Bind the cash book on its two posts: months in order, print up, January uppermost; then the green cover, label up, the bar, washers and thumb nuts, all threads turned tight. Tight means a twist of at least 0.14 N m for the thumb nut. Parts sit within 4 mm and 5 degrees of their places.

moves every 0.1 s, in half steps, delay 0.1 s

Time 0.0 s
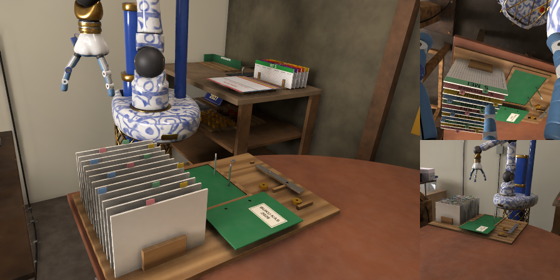C523 R420556477500600501594500534142t500418647i571541647m429541647e445464548

hold
R500498500t500506500i495497500m505497500
R500496500t500512500i490494500m510494500
R500494500t500511500i490494500m510494500
Rt500509499i491495499m509495499
Rt500506500i491495500m509495500
Rt500505500i490495500m510495500
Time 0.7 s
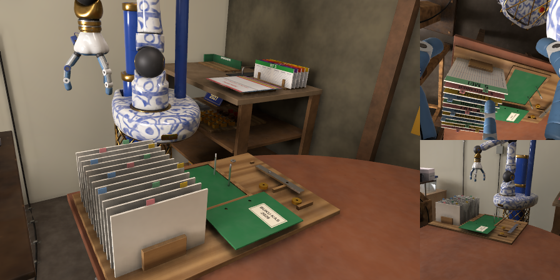C523 R420555477500600500594500534121t500431647i559534647m441534647e445464549

Rt500506500i490494500m510494500
R500496500t500507500i490494500m510494500
R500484500t500508500i490494500m510494500e500484500
R500466500t500508500i490494500m510494500e500466500
R500454500t500508500i490494500m510494500e500456500
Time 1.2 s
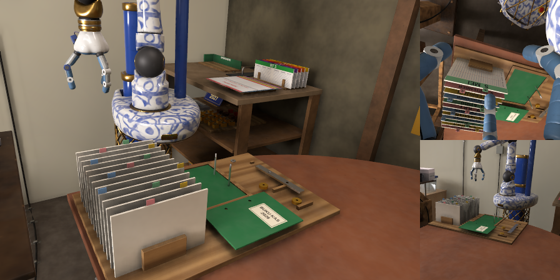C523 R420554478500600501594500534092t500441647i545526647m455526647e445463549

R500454500t500508500i490494500m510494500e500456500
R500460500t500508500i489494500m511494500e500456498
R500476500t500510500i489494500m511494500e500468496
R500492500t500512500i489494500m511494500
Rt500512500i489494500m511494500
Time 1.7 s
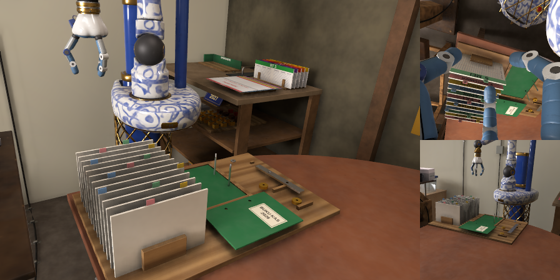C523 R420544477500600500594500534060t500454647i530517647m470517647e445452549

Rt500512500i489494500m511494500
Rt500513500i495497500m505497500
Rt500513500i495497500m505497500
Rt500512500 B502501502
Rt500504498i491495496m508495496 B509506512
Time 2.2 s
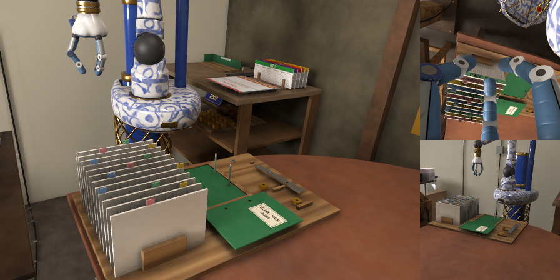C523 R420544478500600501594500534029t500474647i518510647m482510647e445452549

Rt500502499i499499499m501499499 B519514527
Rt500502500 B530521541
Rt500503501 B536525549
Ri502501501 B537527551
B534525547
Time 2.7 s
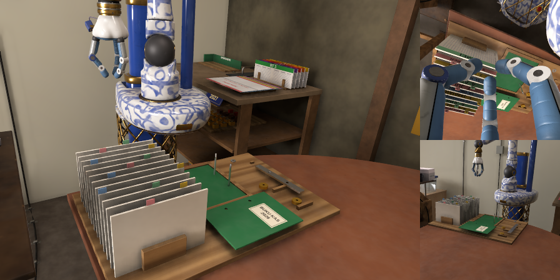C523 R440544468500600501590500544019t500481646i515508646m485508646e458452541

B527520538
B517512524
hold
hold
hold
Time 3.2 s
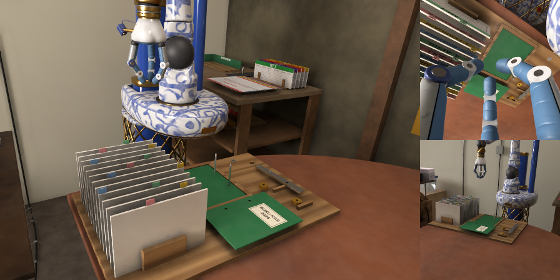C523 R463544460500600501584500554019t500482647i515509646m485509646e472452535

hold
hold
hold
hold
R499498496499502502500
R496496482501510504500
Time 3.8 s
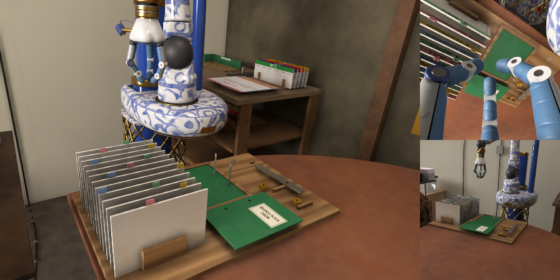C523 R462544460500600501585500553019t500482647i515509646m485509646e472452535

R492494461501522509500
R490494435502534513500
R491498415499544516500
R491506397496554518500e512514398
R494516382494562517500e500524384
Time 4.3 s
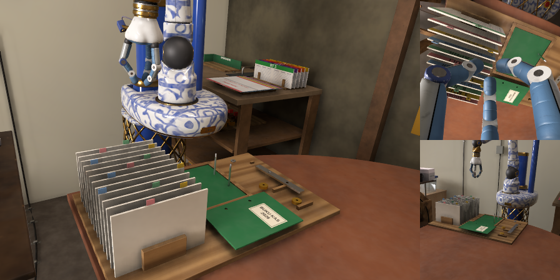C523 R460542448491600503594508533019t500482647i515509646m485509646e474452522

R496528372492570512500e484538374
R498540370488574504500e471550376
R497550374485576499500e456560383
R492554383486578493500e445568394
R488556394485578488500e438570409
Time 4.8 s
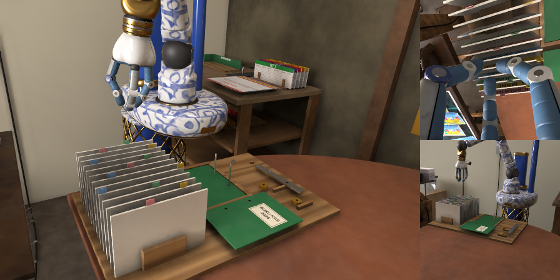C523 R459550416484599505594516471019t500482647i515509646m485509646e469463490

R482550411486572487500e437568430
R478542429488564485500e442562448
R476532445490554486500e451552464
R481522462493540489500e463536479
R489512482496522494500
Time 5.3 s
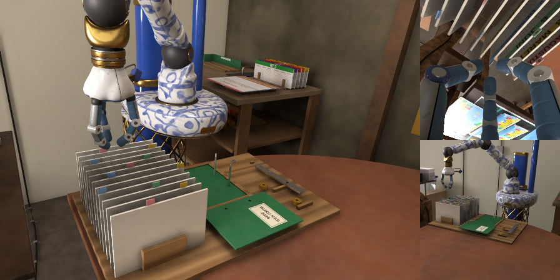C523 R454563394497600502562503421019t500482647i515509646m485509646e455481473

R496504494
hold
hold
R498512493
R497528484
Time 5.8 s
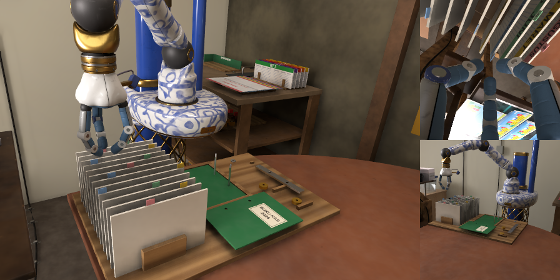C523 R453564392500600500554500416019t500482647i515509646m485509646e452483471

R495548473499500497500
R492560468
R493554472
R495538479
R497518490
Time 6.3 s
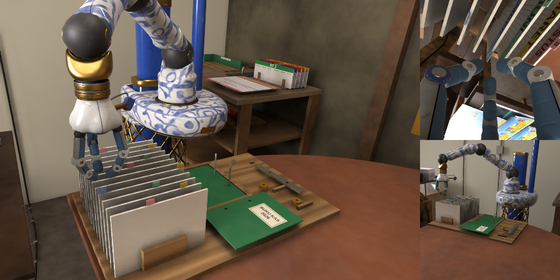C523 R451576386501600500554500416019t500482647i515509646m485509646e451492464

R499506497
hold
hold
R510514508
R518528515
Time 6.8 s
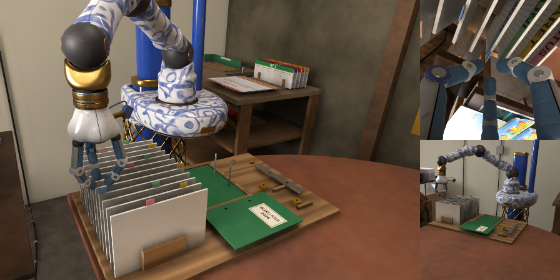C523 R451579384501600499554499416019t500482647i515509646m485509646e451494463

R517538512
R507538504t500503500i498499500m501499500
R500534500t500505500i496498500m503498500
R500526500t500505500
R499516502t500505500i496497500m504498500
